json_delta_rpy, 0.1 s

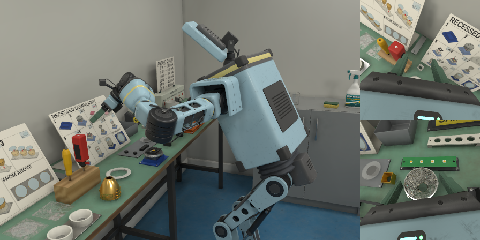R 576 -114 49, 69 34 -64, 45 -89 0, 96. L 480 525 277, 64 41 -65, 55 -84 1, 60. Base. Camera -545 1396 647, 54 -79 -29, -83 -56 -3

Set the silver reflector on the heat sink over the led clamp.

{"right": {"grip": 0.84}}
